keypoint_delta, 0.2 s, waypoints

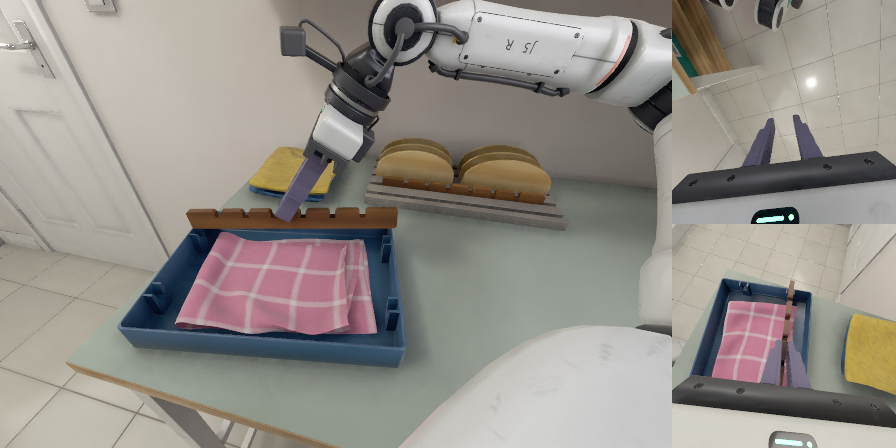R -72 236 341, -52 86 4, 7 0 100, 9. L -476 239 -51, -8 98 18, -40 14 -91, 34. Base. Head -37 38. Camera 333, 0 61 79, 100 0 0

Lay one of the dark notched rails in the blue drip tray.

R499514503500499508498499489 B500500500
